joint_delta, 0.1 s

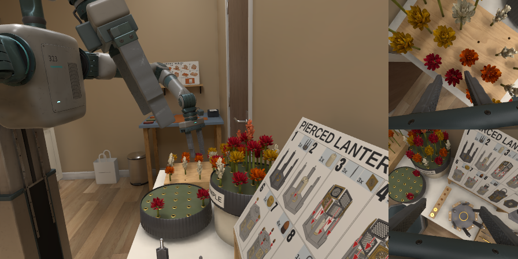R joints 103 79 -84 125 -85 84 -158, 515 -390 418, 34 16 -93, 43 -90 0, 128. L joints 83 59 -111 115 69 -56 22, 538 306 100, 16 -13 -98, -65 -76 0, 53. Torso joints 843. Base. Camera 613 -780 475, -8 97 -23, 100 7 -5

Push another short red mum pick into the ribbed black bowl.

L494498496496492508503500 B500500500
